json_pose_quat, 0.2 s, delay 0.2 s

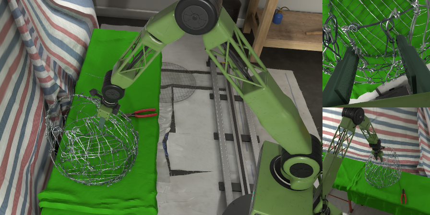R 851 32 270, 24 -5 -97, 4 -100 6, 54. Camera 373 982 1408, 17 -69 -70, -95 -31 8
{"arm": {"position": [0.851, 0.032, 0.270], "rotation": [0.026, 0.992, 0.022, 0.120], "gripper": 0.054}}

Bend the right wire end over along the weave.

{"arm": {"position": [0.842, 0.034, 0.305], "rotation": [0.026, 0.992, 0.021, 0.120]}}
